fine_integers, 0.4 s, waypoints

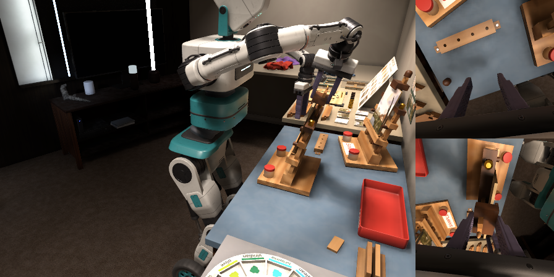R 444 -9 331, -22 34 -91, -97 0 23, 46. L 332 303 137, 0 0 -100, -21 -98 0, 56. Base. Camera 558 -1128 669, -41 80 -43, 89 45 -1
44370,-897,33138,-20685,21659,6214,4591,33207,30275,13692,31210,-3368,-23,5642,0,0,0

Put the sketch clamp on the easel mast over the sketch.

44361,-856,33136,-20698,21651,6210,6091,33208,30288,13675,31210,-3366,-26,5642,-1,7,2
